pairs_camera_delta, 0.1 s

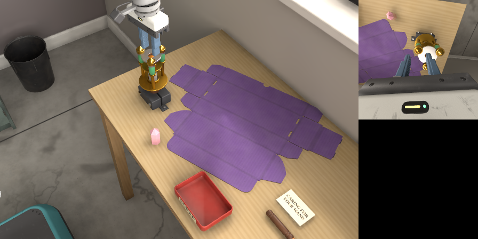R -80 -200 1026, 1 62 78, -71 -55 45, 34. Camera 926, -1 -62 -78

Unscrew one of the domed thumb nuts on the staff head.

position x=-1 y=+22 z=+26
